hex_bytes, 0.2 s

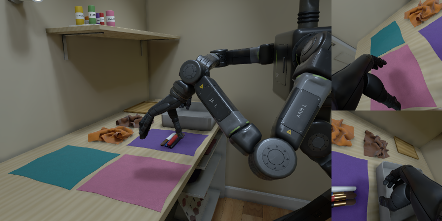R 84 258 1139, 0 100 0, -60 0 80, 30, tips 15 25 124, 21 69 126, 4 69 125, -12 70 121, -28 72 109. L -16 259 738, 0 100 0, 98 0 -20, 96, tips 15 12 123, 21 -106 124, 4 -106 125, -13 -107 122, -28 -104 102. Base. Camera 1191, 0 24 97, 100 2 0

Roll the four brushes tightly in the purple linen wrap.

7FD805802800800800B138008008008008008008008008008008008008008008008057FF7FF7FD80780000080080080080080080080080080080080080080080080089B9826D2
